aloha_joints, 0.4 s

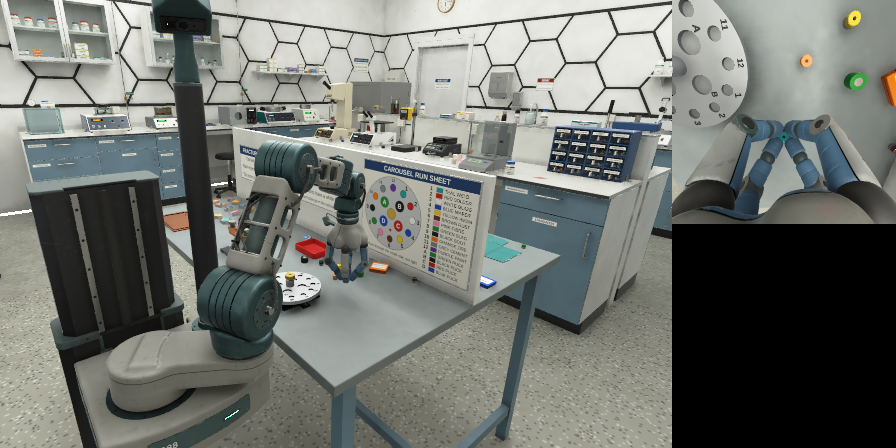R joints -59 -54 28 88 1 64 70, -15 540 912, 0 1 -100, 74 67 1, 10, tips 0 -14 157, 14 0 157, 0 15 157, -15 0 157. Torso joints 536. Base. Camera 716 -127 1407, -72 61 -33, 65 76 2
[-1.021, -0.941, 0.481, 1.530, 0.016, 1.123, 1.214, 0.06, 0.000, -0.014, 0.157, 0.014, 0.000, 0.157, 0.000, 0.015, 0.157, -0.015, 0.000, 0.157, 0.536, 0.000, 0.000, 0.000]

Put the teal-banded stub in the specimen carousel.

[-1.015, -1.083, 0.287, 1.724, 0.011, 1.134, 1.466, 0.00, 0.000, -0.010, 0.155, 0.006, 0.000, 0.153, 0.000, 0.007, 0.153, -0.006, 0.000, 0.153, 0.536, 0.000, 0.000, 0.000]
